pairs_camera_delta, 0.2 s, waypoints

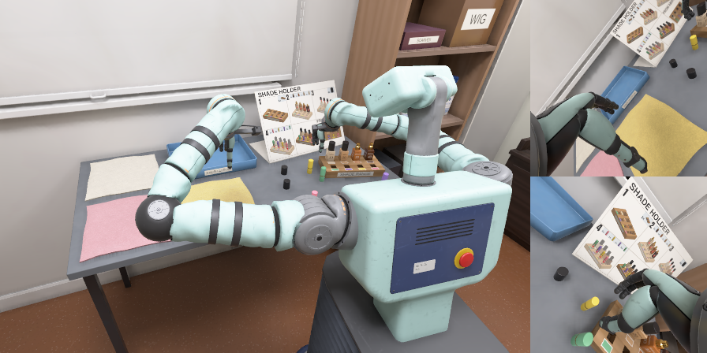R 199 -116 1187, -3 82 56, -21 -56 80, 44, tips 13 11 104, 17 67 105, 3 68 105. L -112 -59 922, -4 83 56, 25 55 -79, 81, tips 13 10 103, 18 -89 104, 3 -89 105. Base. Camera 707, 4 -82 -56

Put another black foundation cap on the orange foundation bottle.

R: position x=-35 y=+17 z=-18 rotation rx=+0.0 ry=-1.2 rz=-0.9 grip=-1 thumb thumb_x=+0 thumb_y=+0 thumb_z=+0 index index_x=+0 index_y=+0 index_z=+0 middle middle_x=+0 middle_y=+0 middle_z=+0 | L: position x=+0 y=+0 z=+0 | base forward=+0 left=+0 turn_left=+0.0
